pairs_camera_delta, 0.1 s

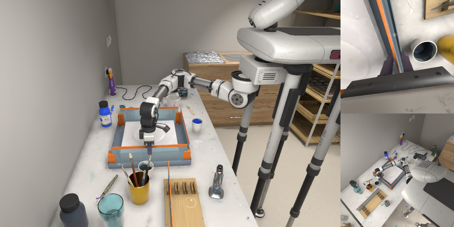R -100 179 1087, -1 87 49, 8 49 -87, 24. Base. Camera 797, 1 -87 -50

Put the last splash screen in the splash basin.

position x=+0 y=-3 z=-1 | base forward=+0 left=+0 turn_left=+0.0
